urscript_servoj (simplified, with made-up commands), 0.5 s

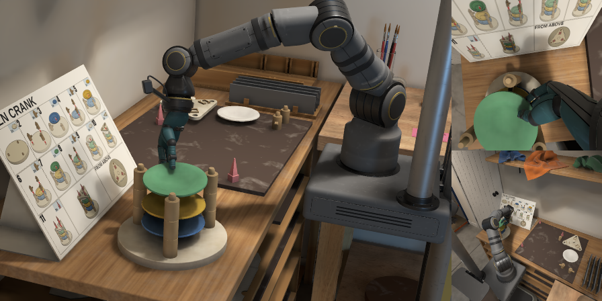R joints -60 39 -43 87 51 68 56, 433 323 1008, -42 73 -54, 41 -38 -83, 0, tips 13 35 104, 18 50 104, 3 46 105. Torso joints 588. Base. Camera -5 1542 1589, 24 -89 -39, -96 -28 6
servoj([-1.0414, 0.6726, -0.7470, 1.5203, 0.8848, 1.1885, 0.9697])
rq_move(255)
set_thumb([0.013, 0.035, 0.104])
set_index([0.018, 0.050, 0.104])
set_middle([0.003, 0.046, 0.105])
set_torso([0.588])
set_base([0.000, 0.000, 0.0000])

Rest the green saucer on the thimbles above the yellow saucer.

servoj([-1.0221, 0.6988, -0.7200, 1.5430, 0.9154, 1.1467, 0.9310])
set_thumb([0.010, 0.049, 0.098])
set_index([0.018, 0.046, 0.103])
set_middle([0.004, 0.039, 0.101])
set_base([0.000, 0.000, 0.0001])
